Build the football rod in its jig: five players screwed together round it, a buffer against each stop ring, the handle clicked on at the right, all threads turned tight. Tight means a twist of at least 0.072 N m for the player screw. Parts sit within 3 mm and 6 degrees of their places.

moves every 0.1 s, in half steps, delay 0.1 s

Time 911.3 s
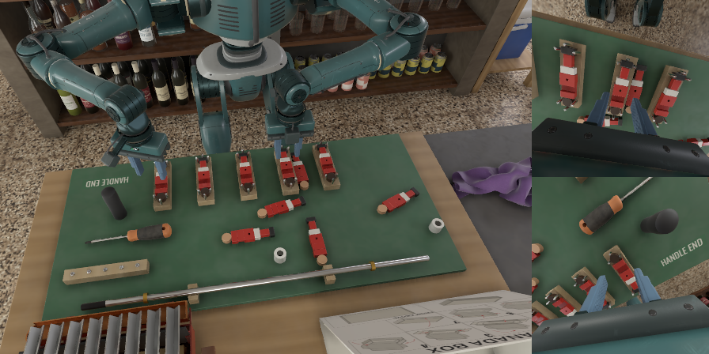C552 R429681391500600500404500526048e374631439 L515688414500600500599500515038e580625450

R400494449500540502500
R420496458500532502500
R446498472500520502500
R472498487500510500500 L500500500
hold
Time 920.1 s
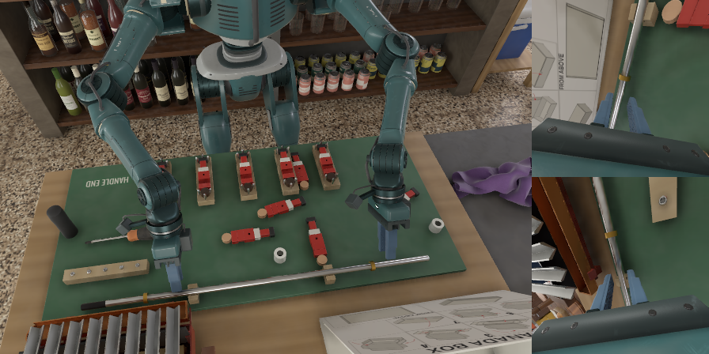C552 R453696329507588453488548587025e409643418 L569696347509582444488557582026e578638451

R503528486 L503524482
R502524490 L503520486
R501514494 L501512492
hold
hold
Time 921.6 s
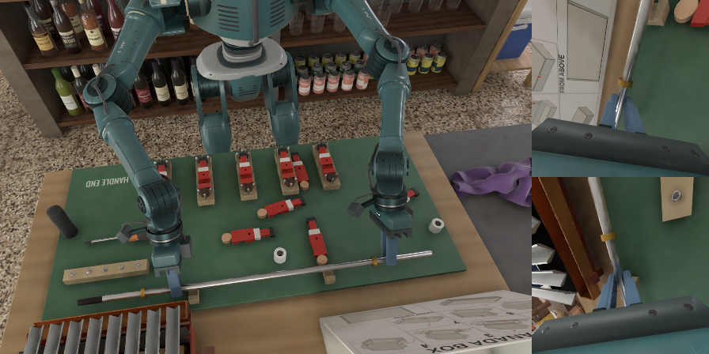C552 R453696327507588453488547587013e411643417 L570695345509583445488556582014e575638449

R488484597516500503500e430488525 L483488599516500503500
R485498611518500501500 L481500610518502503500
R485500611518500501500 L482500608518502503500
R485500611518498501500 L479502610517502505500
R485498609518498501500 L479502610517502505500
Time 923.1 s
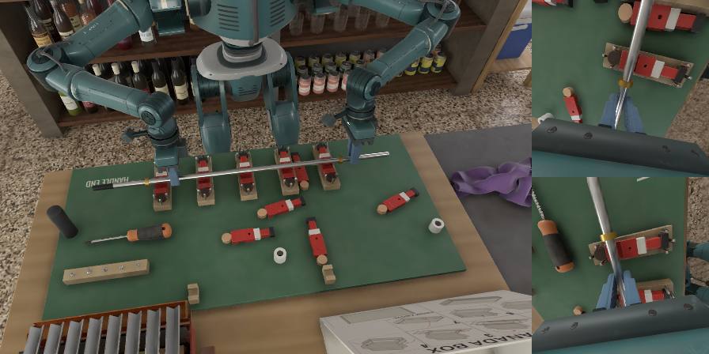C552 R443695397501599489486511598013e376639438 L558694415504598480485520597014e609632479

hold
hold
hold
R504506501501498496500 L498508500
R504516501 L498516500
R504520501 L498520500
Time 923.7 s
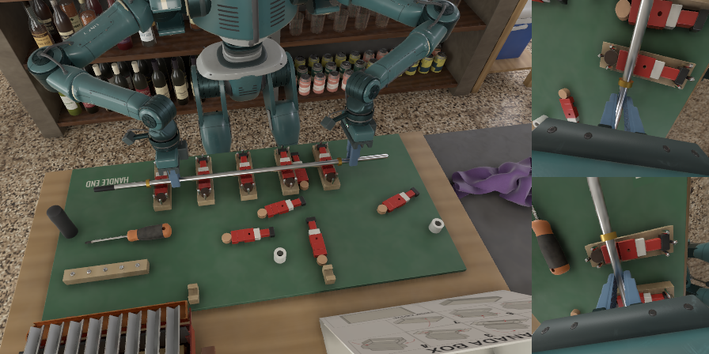C552 R443697397501599490486510598013e376639438 L558697416503598481485520597014e609632479

R502516500500498498500 L498518500
R502508500
R502504500500498498513 L498504500500502502513
hold
hold
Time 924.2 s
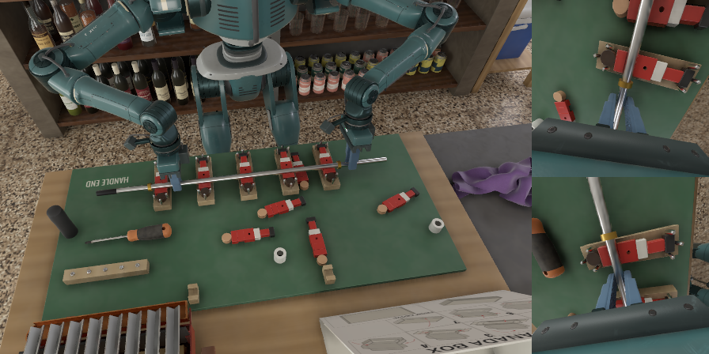C552 R443700397502599490485510598019e376641438 L558699416503598480485520597021e609634479

L500500500500500500500
R500498500 L500496500
R500482500 L502478500
R505464497 L507460495500498500500
R521464486502500500500e521488475 L529464477504490501500
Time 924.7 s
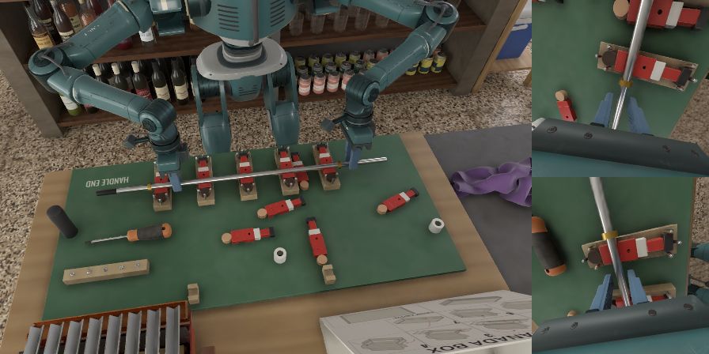C552 R443698397502599490485510598026e376640438 L558697416503598480485520597027e609633479

R544476470504500501518 L553478457509482504518
R570490450504500501500 L577494435515472505500
R589498437506500501500 L594502422517466505500
R599502431506500501500 L599506419517466505500
R601502429506500501500 L591506426515468505500
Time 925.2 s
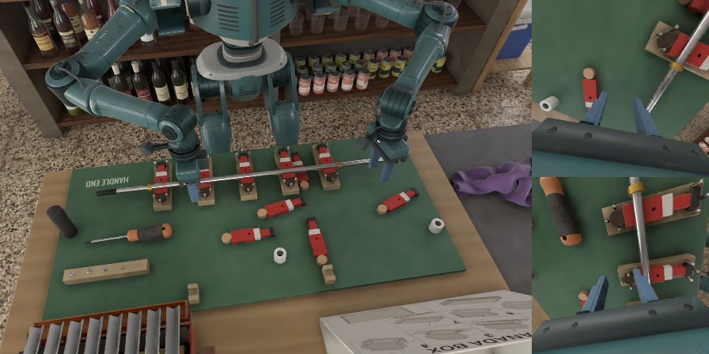C552 R456693388502600493485507599044e389641427 L573693403502599490467510594045e607631474

R601502429504500501500 L567512446511476504500
R599502431504500501500 L540520469506486501500
R594502434504500501500 L517516487
R584504441504498501500
R561510457 L500502500500500500500
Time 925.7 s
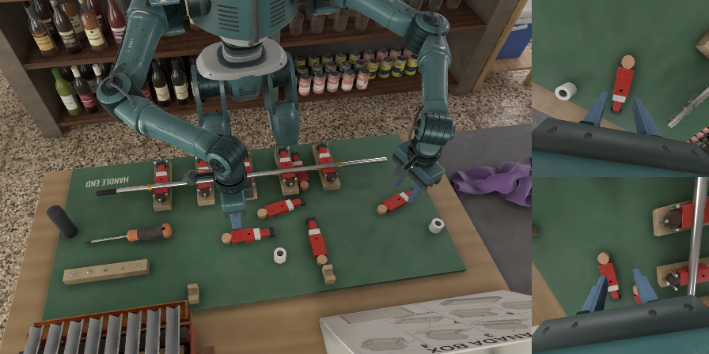C552 R484694369501600500485500599044e421641415 L588696391500600500451500587045e599633465

R533518474
R512516488 L500500500
hold
hold
hold
hold
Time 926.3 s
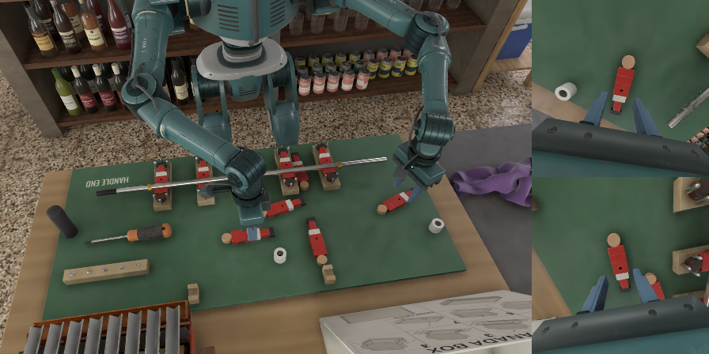C552 R491697364501600500484500599044e435641414 L588696391500600500451500587045e599633465

hold
hold
R498500500
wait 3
R498512500502502500500 L500514500
R496526499 L500526500
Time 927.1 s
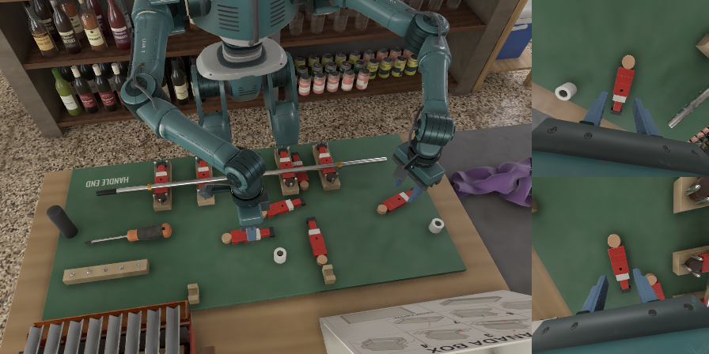C552 R490697364501600500484500599044e434641414 L588696391500600500451500587045e599633465

R498536500500502502500 L500536502
R500532500 L500532500
R500530500 L500532500
R500526500500500500460 L500526500500498500460
R500516500500500500460 L500516500500498500460
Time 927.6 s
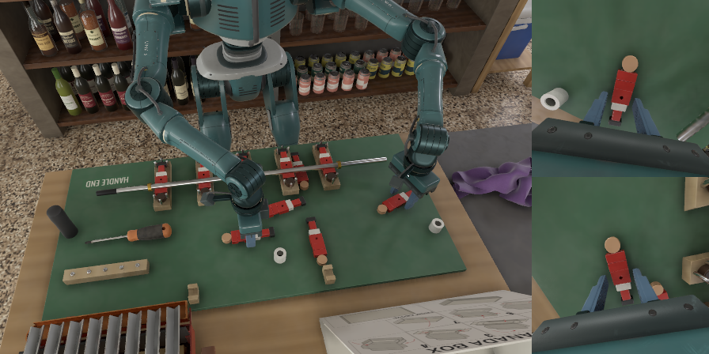C552 R490705364500600500486500599044e436644415 L588705391500600500451500587045e598636465

R500506500500500500460 L500506500500500500460
R500500500 L500500500500500500467
hold
hold
R500496500 L500496500
R500478500 L500478500
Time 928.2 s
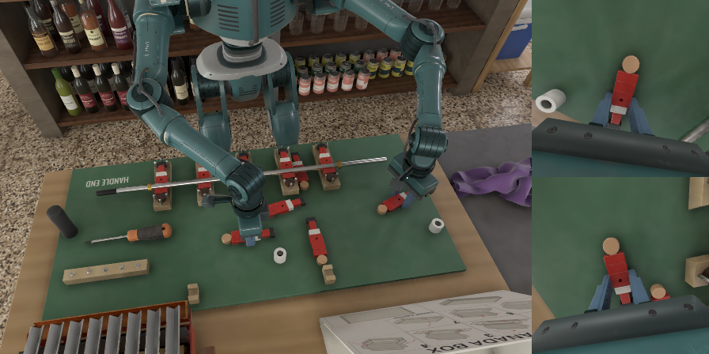C552 R490706364500600500486500599029e436645415 L588706391500600500450500587029e597637465

R497456504500496500500 L495454503500498500500
R486440522500476500500 L475440516500482500500
R468438543500454500500 L449438533500462500500e523466519
R452458562500434500500 L417458551500440500500
R443482575502422500500 L396482564500424500500
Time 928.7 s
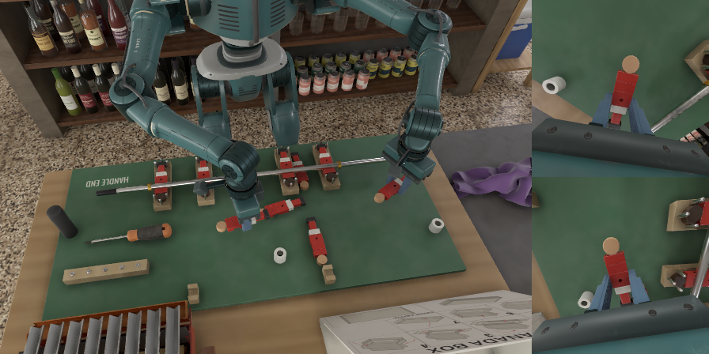C552 R486694369500600500465500594029e428641414 L581694396500600499435500576029e601632467

R440498582502414500500 L387498572502416500500
R440500580502412500500 L387500572502414500500
R440500582502412500500 L389498571500416500500
R440500582502412500500 L392500567500420502500
R440500580502414500500 L415500553502434502500
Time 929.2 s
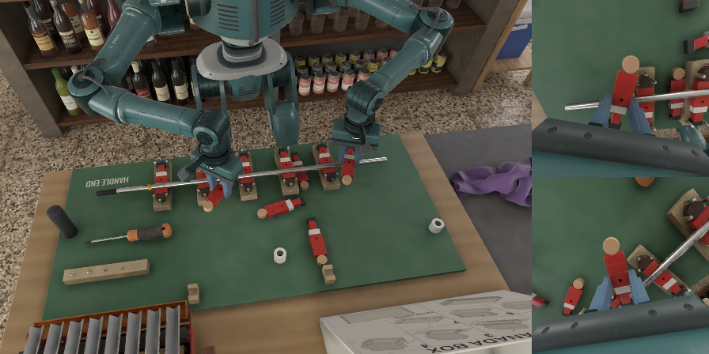C552 R471693390500600500409500542029e404640419 L552693414501600500401501513029e603632469

R444500573502420500500 L442498536502454502500
R456500559502436500500 L470498517500476500500
R469500543502456500500 L489500506
R486500522502478500500
R495500507500492500500
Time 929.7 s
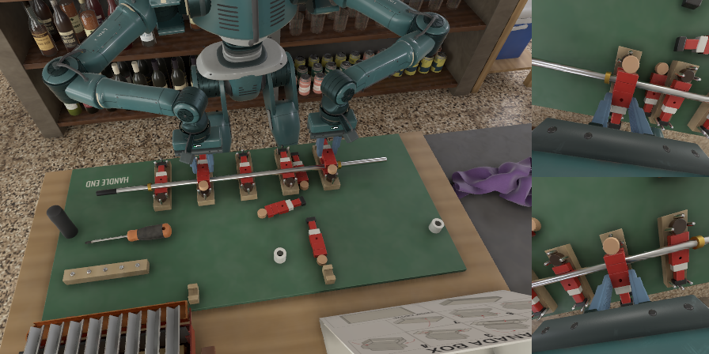C552 R459693405499600500401499487029e389639427 L542693421501600500401501485029e600634467

hold
hold
hold
R500508498 L500510500502498500500
R501518496498500500500 L502520500
R501524496 L500524500
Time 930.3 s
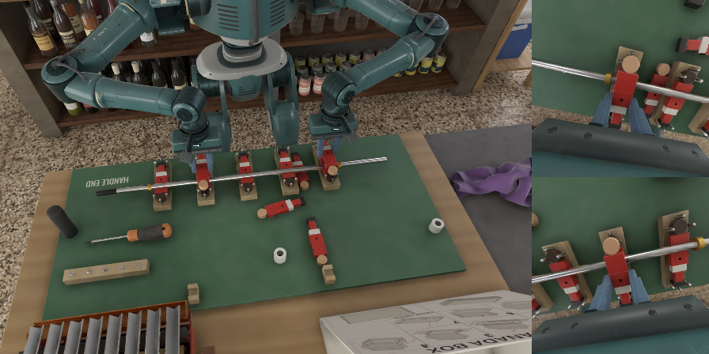C552 R459694405499600500401499486029e388639427 L542694420501600501401501484029e600634467

R500522500 L500520500
R500512500
R498508500502500500510 L500506500500500500510
R500502498500500500509 L500502500500500500509
hold
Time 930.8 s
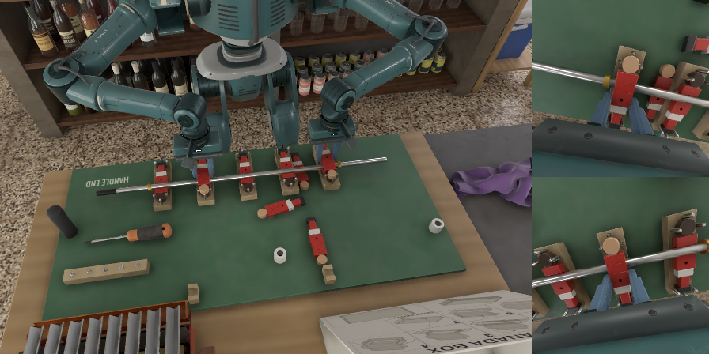C552 R459698405499600500401499486034e388640428 L542698420501600501401501484036e600636467

R500500500
R500496500 L502496500
R500480500 L502480500
R505462497500494500500 L504464501e508474501
R522464490500478500500e520482481 L521452508e519470516
R544480484500458500506 L540448516
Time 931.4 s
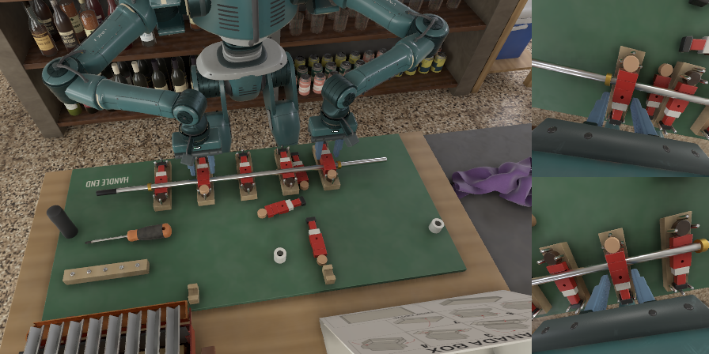C552 R459694405500600499401500484038e388639427 L542694421500600501401501484038e600634467

R564494475500436500500 L545458519
R577502468500422500500 L537472517
R584504465500416500500 L523486508
R584506465500416500500
R584506465500414500500
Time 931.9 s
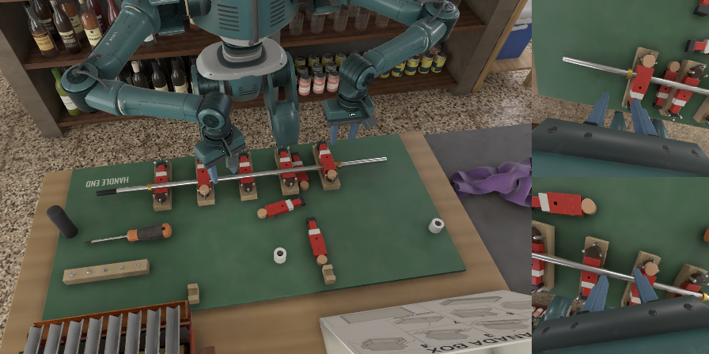C552 R476692398500600500425500434044e404638419 L551685424500600501401500484038e607629474

R584506465500414500500
R586504465498414498500
R584504465498416498500
R580506466498418500500
R575506469500424500500
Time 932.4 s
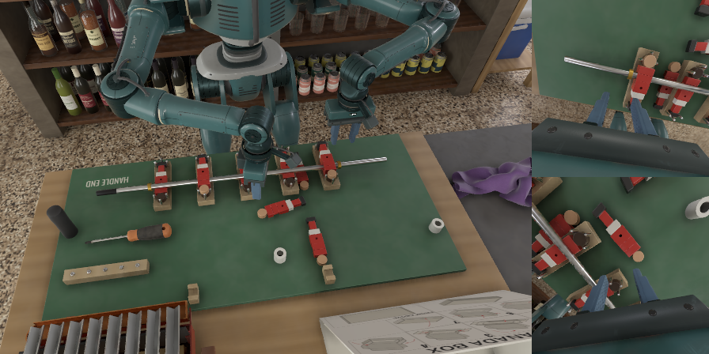C552 R498693389500600500491500400044e427637413 L551685424501600501401501484038e607629474

R555512478500444500500
R533520486498466498500
R514516492498484498500
hold
hold
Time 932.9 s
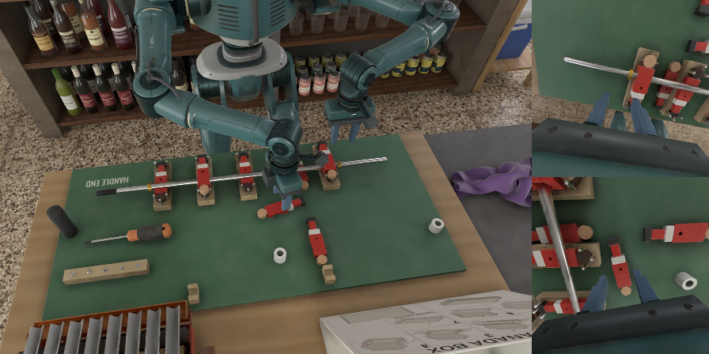C552 R510696384500600500534500406044e441637414 L551685424501600501401501484038e607629474

R500500500
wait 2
R502514500
R502526502
R502534502500500502500
R500532500
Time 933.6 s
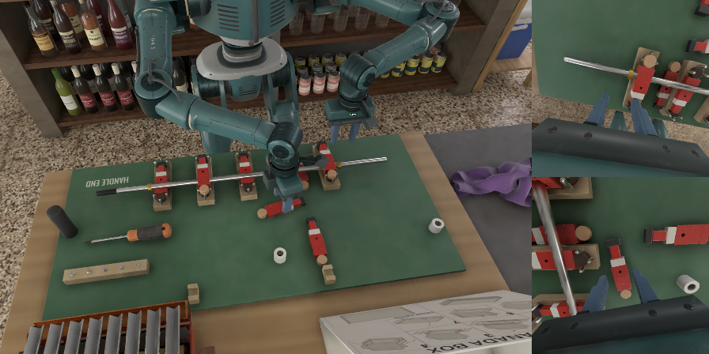C552 R510699384500600500534500406044e442638414 L551685424500600501401501484038e607629474

R500530500
R500526500500502500460
R500516500500502500460
R500506500500500500460
R500500500500500500466
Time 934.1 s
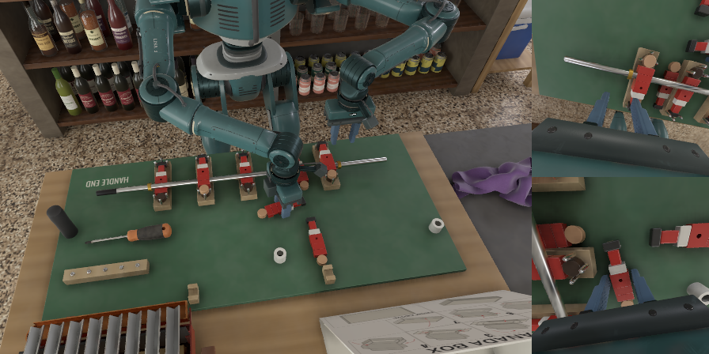C552 R510706384499600500533500406034e443642415 L551685424500600501401501484038e607629474

hold
hold
R500496500
R500478500
R500454500500498500500
R495432505500490500500
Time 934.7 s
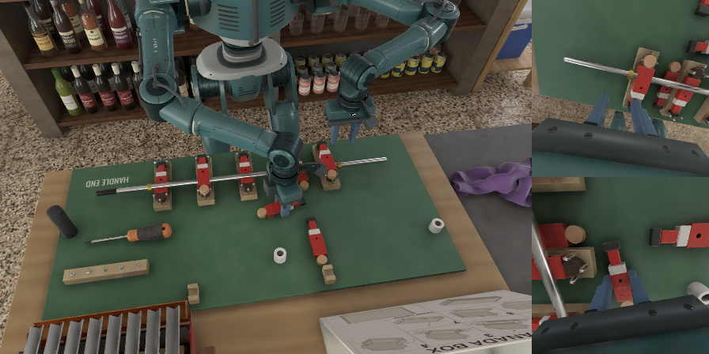C552 R510705384499600500533500406029e443641415 L551685424500600501401501484038e607629474

R488424512500480500500
R472444527500458500500
R460474541500434500500
R450494552502420500500
R447500553502416500500
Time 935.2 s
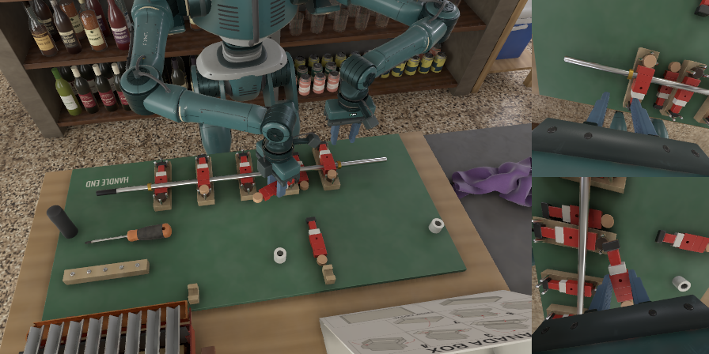C552 R505691389500600499560499420029e434634413 L551685424500600501401501484038e607629474

R447502555502414500500
R449500555500414500500
R449500553500416502500
R454502548502424502500
R464510538502442502500
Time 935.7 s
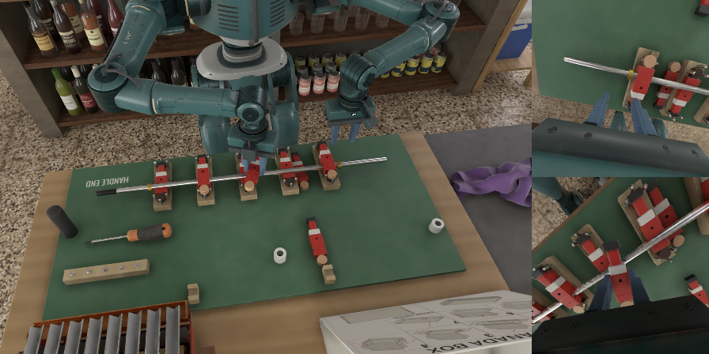C552 R492691403501600499599499483029e418633414 L551685424500600501401501484038e607629474

R477516524502462500500
R490512510500482500500
hold
R502500500500500500500
hold
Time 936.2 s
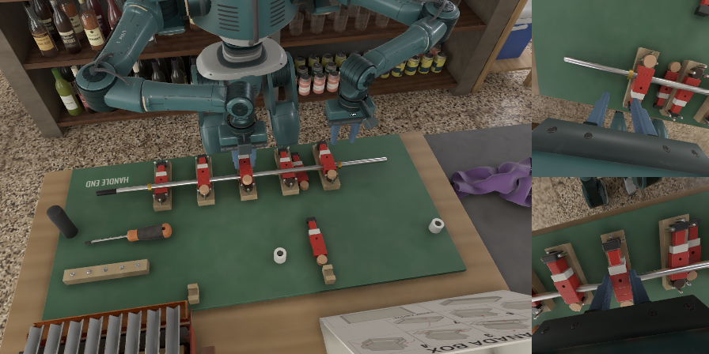C552 R486693409500600499599500514029e412634415 L551685424500600501401501484038e607629474

R500498500
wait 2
R500500500
R500502500
R500510500
R500518500
R500522500
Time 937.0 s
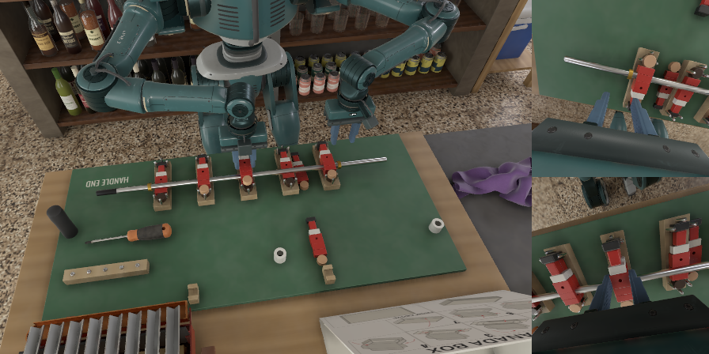C552 R487694409500600499599500514029e412634415 L551685424500600501401501484038e607629474

R500520500
R500512500
R500506500498500500510
R500500500498500500509
R500500500
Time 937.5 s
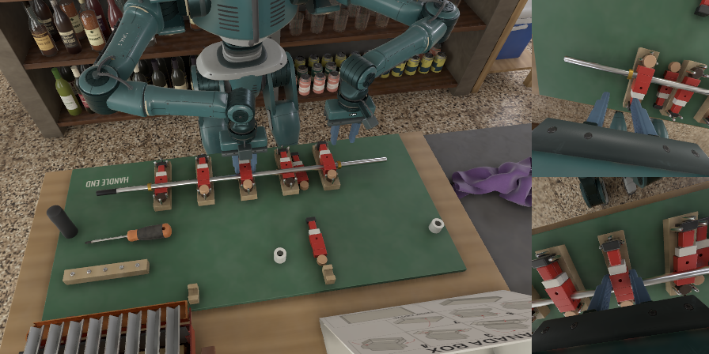C552 R487698409500600499599500514031e412636416 L551685424500600501401501484038e607629474

hold
R500496498
R500480500
R500462500
R500454500
R500456500
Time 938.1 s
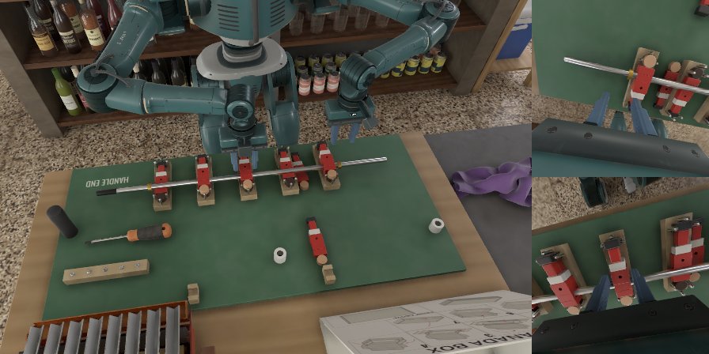C552 R487694409500600499599500514038e412634415 L551685424500600501401501484038e607629474

R500472500
hold
hold
R500500500
B500501501
B501503510
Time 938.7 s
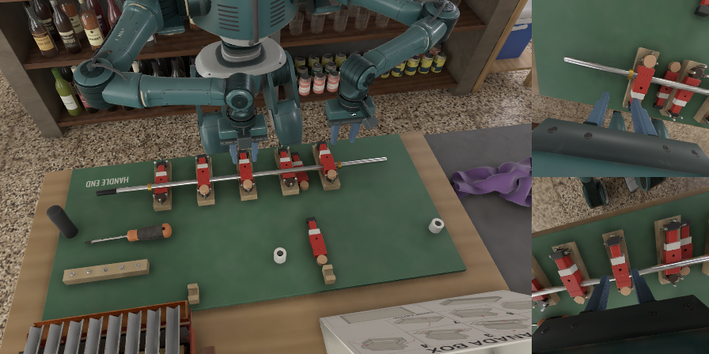C552 R487688409500600499599500514038e412632415 L551685424500600501401501484038e607629474

B502507526
B503512544
B504516558
B504518566
B504518565
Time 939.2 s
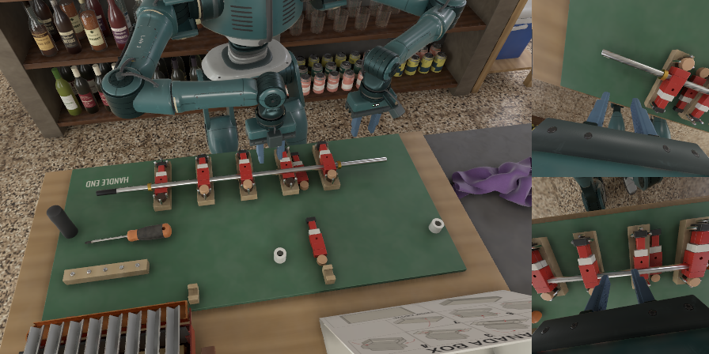C552 R507688411501600499596500528038e428632407 L569685435500600501404501471038e615629488

B504516559
B503513547
B502508530
hold
L498498500500500500500
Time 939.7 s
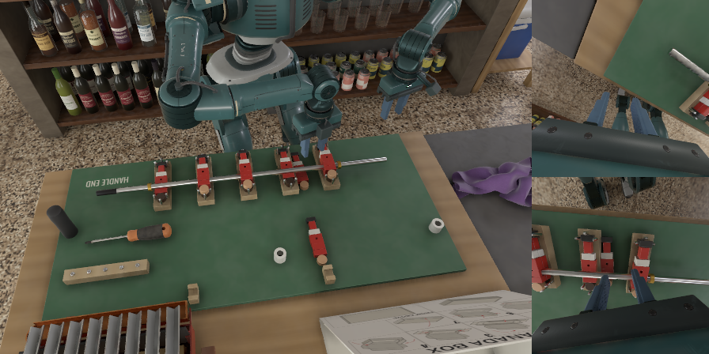C552 R532688416500600499590500543038e458632399 L589685451500600501411500455038e626629514

hold
L500500500
hold
hold
R499502482500502500506
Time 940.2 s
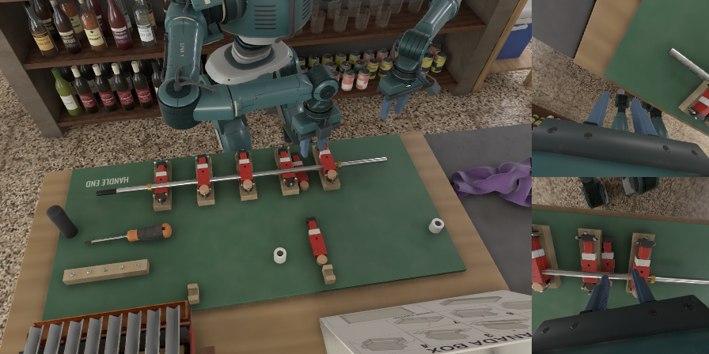C552 R531688416501600499590500543038e458632399 L588685450500600501410500455038e626629514

R500506459500506500500
R501512429500510500500
R501516407500514500500
R500516392500516500500
R499516386500518500500
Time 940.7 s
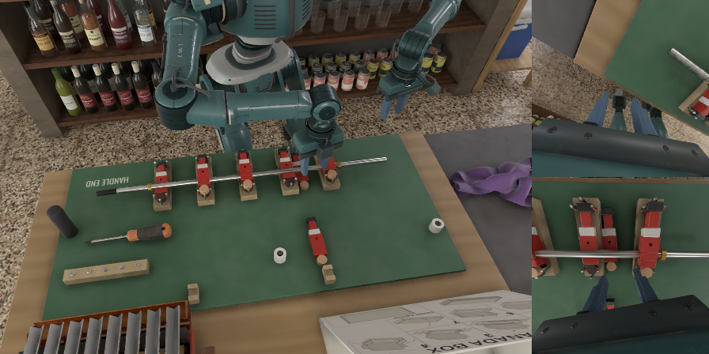C552 R531690400500600499593500536044e456632399 L588685450500600501410500455038e626629514

R500518384500518500500
R501518386500516500500
R501518388498516500500
R501516396498516500500
R501512419498512500500
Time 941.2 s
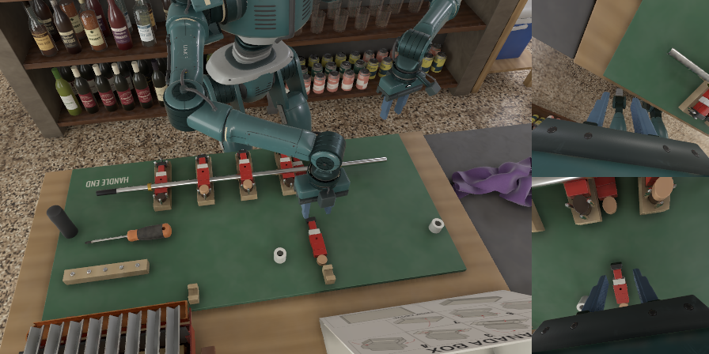C552 R530695371500600500598500521044e460633400 L588685450500600501410500455038e626629514

R502508445498508500500
R501504472
hold
hold
hold
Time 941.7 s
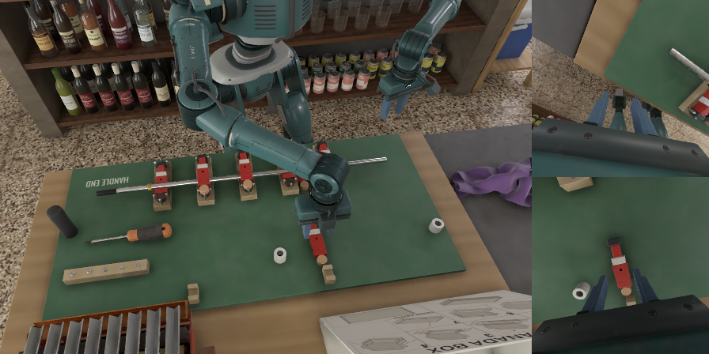C552 R530696361500600499599500516044e467634401 L588685450500600501410500455038e626629514

hold
R500514498
R500526498502502498500
R502536500
R502532500
R500532500
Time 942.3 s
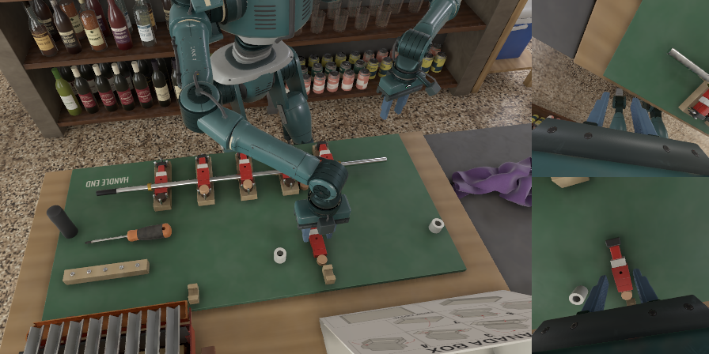C552 R530701360501600500599499515044e467636401 L588685450500600501410500455038e626629514

R500526500500500500460
R500516500500500500460
R500506500500500500460
hold
R500496500
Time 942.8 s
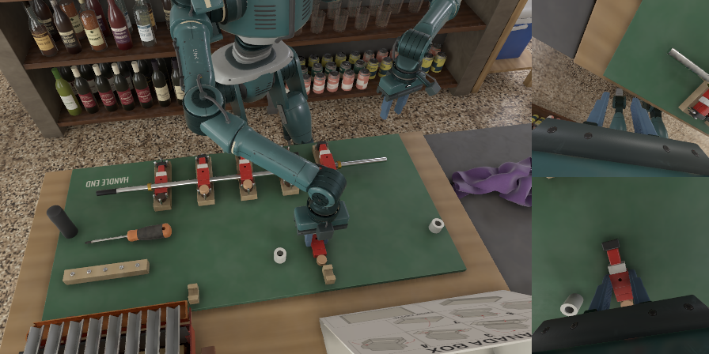C552 R530706360501600500599499515029e469639402 L588685450500600501410500455038e626629514

R500478500
R499454506
R491438529
R481438559
R470460592
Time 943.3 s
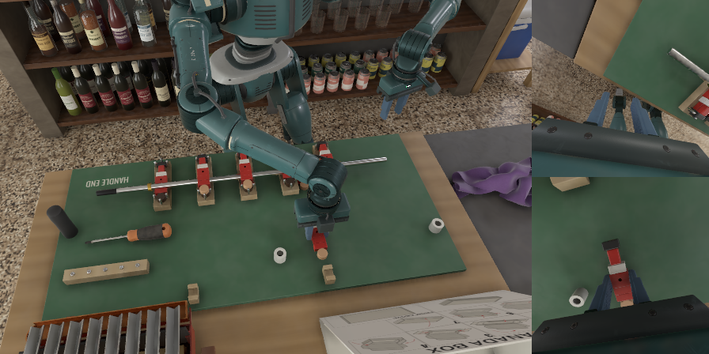C552 R529698363501600500599499515029e465635400 L588685450500600501410500455038e626629514

R464482617
R459498629
R457502628
R459500629502502500500
R461500621
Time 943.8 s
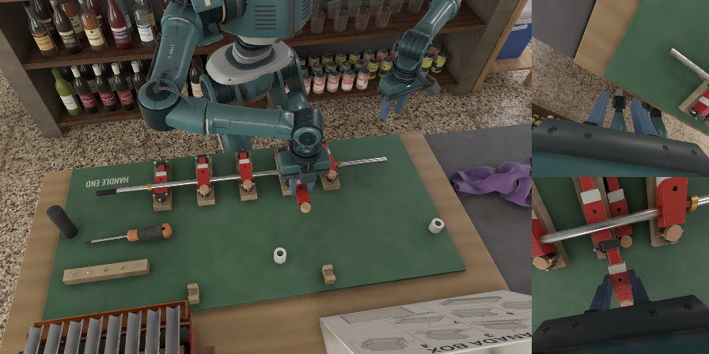C552 R521693391501600499599499515029e446633400 L588685450500600501410500455038e626629514

R470500596
R479500567
R489500537
hold
hold
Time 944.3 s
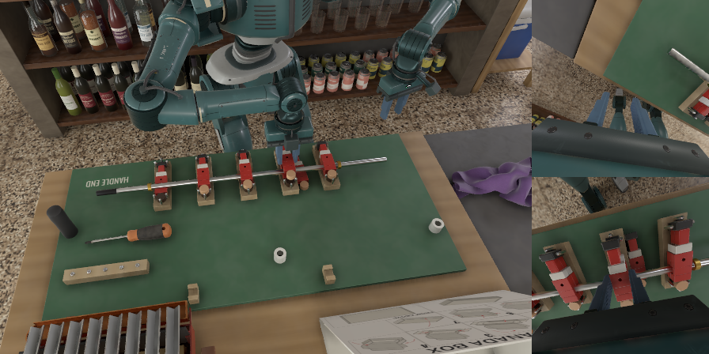C552 R514693413501600500599499514029e440635401 L588685450500600501410500455038e626629514

hold
hold
R502510500498500502500e502498498
R502520500e504502499
R502524500e502508500
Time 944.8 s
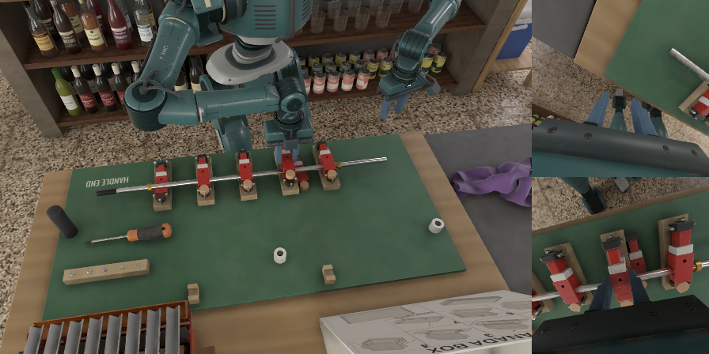C552 R514694413501600499599500514029e440635401 L588685450500600501410500455038e626629514

R502522500e502508500
R500514500
R500504500500500500510
R500502500500500500509
hold
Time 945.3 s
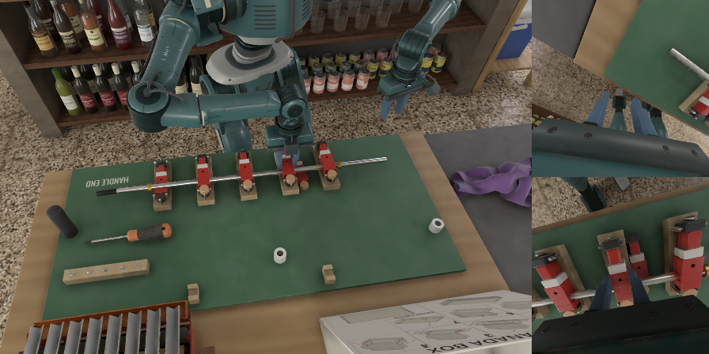C552 R514698413500600499599500514030e441636401 L588685450500600501410500455038e626629514

R500500500
R500496500
R500480500
R504462499
R516450503500498500500
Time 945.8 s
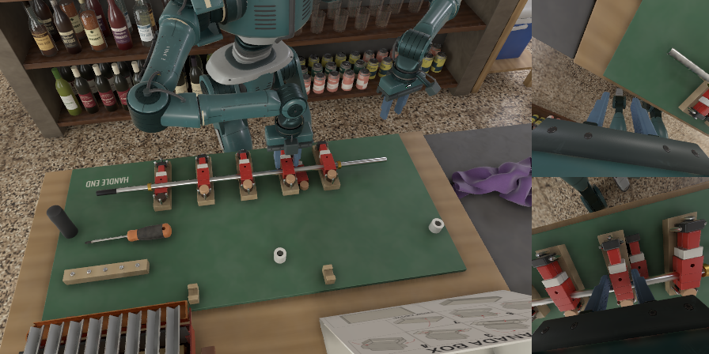C552 R514697413500600499599500514038e441635401 L588685450500600501410500455038e626629514

R529452506500496500469
R539484507500494500500
R539522507500494500500
R527544507
R512544502
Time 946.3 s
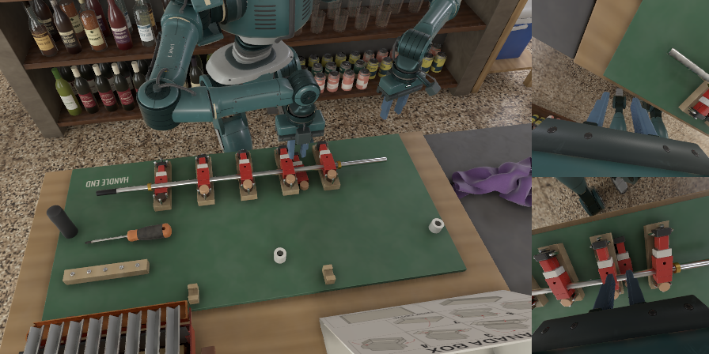C552 R522691414500600499598500518016e448633400 L588685450500600501410500455038e626629514

R502530500
hold
hold
hold
hold
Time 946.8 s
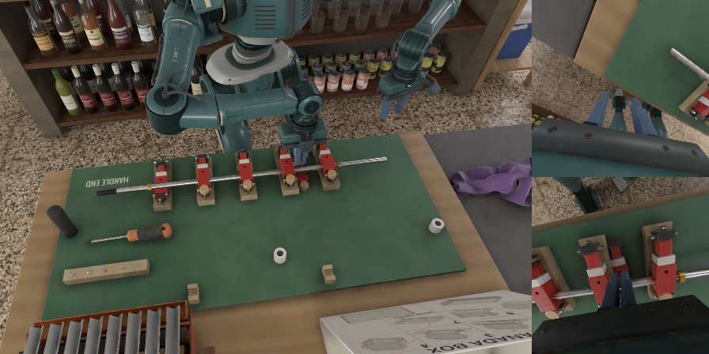C552 R523697415500600499598500518004e450636400 L588685450500600501410500455038e626629514

R500518500500498500500
R500536500
R500538500
R502528500500498498500
R506516503
R511508508
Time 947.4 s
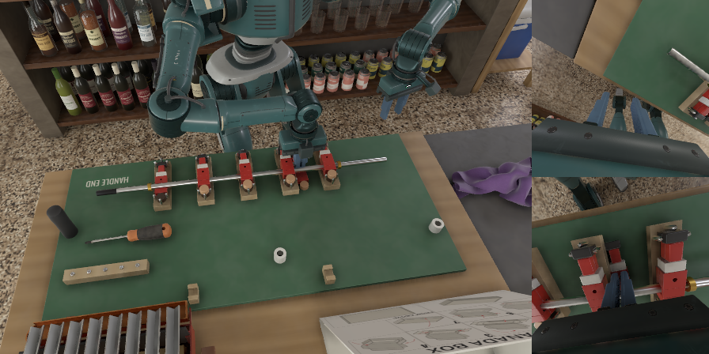C552 R523703415501600499598500519004e450639401 L588685450500600501410500455038e626629514

R516508511
R514508511
R512508510
R511508508
R507508505
